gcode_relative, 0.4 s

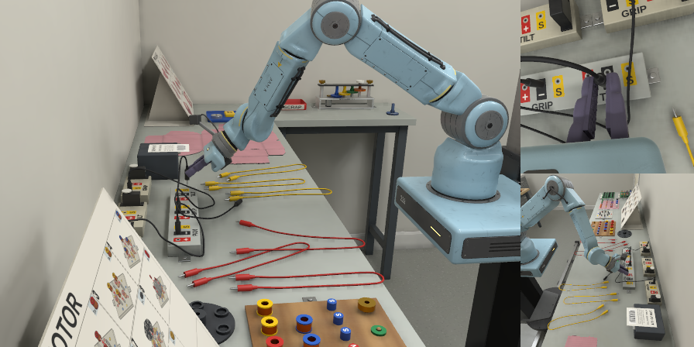R 701 -135 88, 79 -1 -61, -1 -100 0, 10. Base. Camera 711 1104 511, -14 -93 -33, -99 14 2

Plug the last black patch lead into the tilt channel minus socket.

G91 G1 X0.2 Y-0.2 Z-5.2 A0.0 B0.0 C0.0 S0.0
